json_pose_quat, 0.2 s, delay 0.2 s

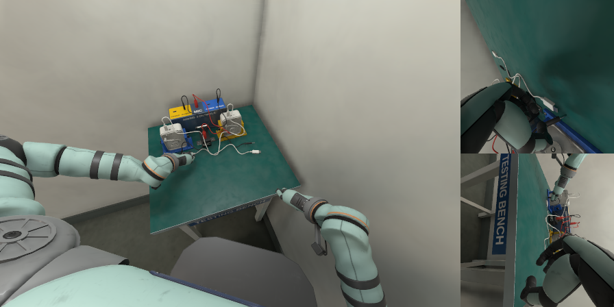R 353 -109 861, 49 -13 -86, 36 93 7, 12, tips 15 22 91, 15 57 92, 5 36 62. L 447 311 841, 67 54 -51, -45 84 30, 9, tips 14 -24 90, 15 -55 92, 5 -36 62. Base. Head 14 49. Camera 120 20 1381, 56 16 -81, 24 -97 -2
{"right": {"position": [0.353, -0.109, 0.861], "rotation": [0.264, 0.187, 0.946, -0.014], "gripper": 0.012, "thumb": [0.015, 0.022, 0.091], "index": [0.015, 0.057, 0.092], "middle": [0.005, 0.036, 0.062]}, "left": {"position": [0.447, 0.311, 0.841], "rotation": [0.430, -0.137, 0.858, 0.245], "gripper": 0.009, "thumb": [0.014, -0.024, 0.090], "index": [0.015, -0.055, 0.092], "middle": [0.005, -0.036, 0.062]}, "base": [0.000, 0.000, 0.000], "head": [0.239, 0.850]}

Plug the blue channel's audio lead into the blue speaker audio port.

{"right": {"index": [0.015, 0.056, 0.092], "middle": [0.005, 0.037, 0.063]}, "left": {"position": [0.460, 0.318, 0.841], "rotation": [0.450, -0.133, 0.847, 0.251], "index": [0.015, -0.055, 0.091]}, "base": [0.000, 0.000, -0.001]}
